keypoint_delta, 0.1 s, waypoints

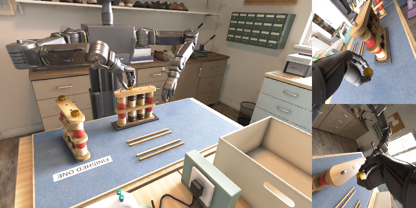R -105 295 757, 31 95 -1, 53 -17 83, 18, tips 12 23 104, 22 51 105, 6 55 105, -9 35 47, -18 35 42. L 76 412 890, 0 100 0, 38 0 92, 19, tips 11 -21 104, 22 -53 105, 6 -52 105, -8 -35 48, -18 -34 43. Base. Camera 526, 2 45 89, 100 -5 0

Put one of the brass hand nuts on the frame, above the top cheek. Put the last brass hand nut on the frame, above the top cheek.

R475498511508498519490503496t504529489i496486495m498486494r500499501l501499501 L500501500495499488506499514t504472489i496515495m498514494r500500500l500500500 B500500500
